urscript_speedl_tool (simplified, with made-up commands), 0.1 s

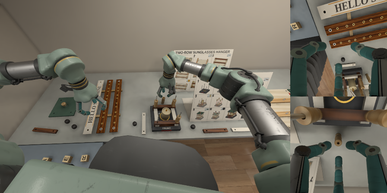R 127 526 453, 0 100 -1, -90 1 43, 37, tips 0 -26 146, 23 13 146, -23 13 147. L -242 431 287, 0 100 -1, -36 1 93, 61, tips 0 38 147, 33 -19 147, -33 -19 146. Base. Head 8 50. Camera 1429, 0 77 63, 100 0 0

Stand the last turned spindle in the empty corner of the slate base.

right: speedl(in_tool([0.000, 0.000, 0.000, 0.00, 0.00, 0.00]), a=5)
right: rq_move(189)
right: set_thumb([0.000, 0.000, 0.000])
right: set_index([0.000, 0.000, 0.000])
right: set_middle([0.000, 0.000, 0.000])
left: speedl(in_tool([0.000, 0.000, 0.000, 0.00, 0.00, 0.00]), a=5)
left: rq_move(147)
left: set_thumb([0.000, 0.000, 0.000])
left: set_index([0.000, 0.000, 0.000])
left: set_middle([0.000, 0.000, 0.000])
set_base([0.000, 0.000, 0.00])
set_head([0.00, 0.00])
